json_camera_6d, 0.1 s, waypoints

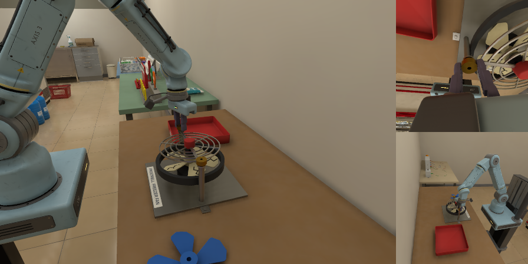R -65 -26 755, 1 91 42, 62 32 -72, 25. Base. Camera 429, -2 -91 -41
{"arm": {"position": [-0.065, -0.026, 0.755], "rotation": [0.784, -0.268, 0.561, 0.621, 0.319, -0.716], "gripper": 0.025}, "base": [0.000, 0.000, 0.000]}

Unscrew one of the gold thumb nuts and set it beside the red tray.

{"arm": {"position": [-0.070, -0.023, 0.746], "rotation": [-0.017, -0.422, 0.906, 1.000, -0.021, 0.009], "gripper": 0.016}, "base": [0.000, 0.000, -0.001]}
